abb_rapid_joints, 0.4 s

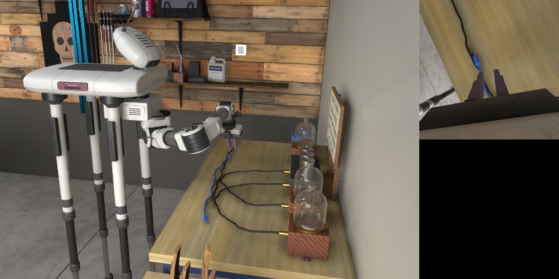R joints 51 102 -72 135 -73 71 9, 560 189 87, 9 38 -92, 98 -21 1, 22. Torso joints 543. Base. Camera 822 -1597 728, -20 93 -32, 98 21 1
MoveAbsJ [51.2,101.7,-72.3,135.5,-73.5,70.9,9.1], vmax, fine, tool0;
g_MoveTo 22.0;
Set_torso [543.1];
Set_base [0.0,0.0,0.0];

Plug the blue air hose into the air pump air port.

MoveAbsJ [45.7,100.7,-76.5,137.5,-76.5,68.2,8.6], vmax, fine, tool0;
Set_base [-0.1,0.0,0.0];
